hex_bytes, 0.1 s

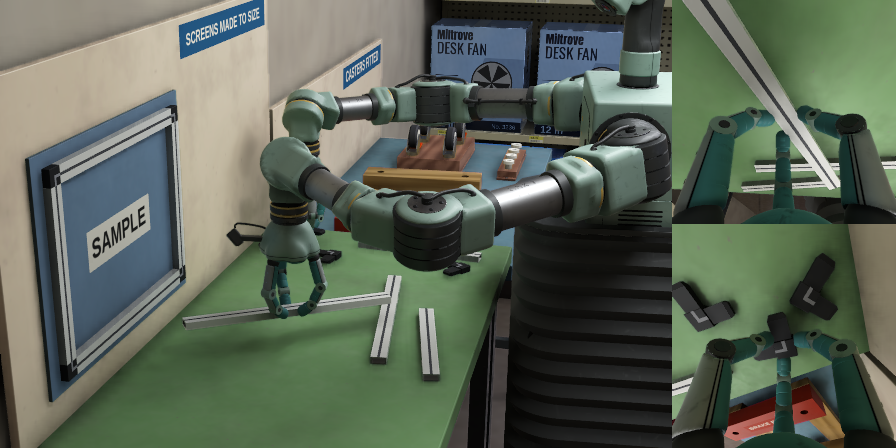R -64 695 2047, 0 100 0, -29 0 96, 25, tips 0 -21 146, 18 10 146, -18 10 146. L -75 673 1573, 0 100 0, -35 0 94, 27, tips 0 25 147, 16 -11 144, -16 -11 144. Base. Camera 1581, 0 32 95, 100 0 0

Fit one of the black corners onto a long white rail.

800800800800800800ECD8008008008008008008008008007668787FD7F57FE719EB1800800800800800800800800800800800800
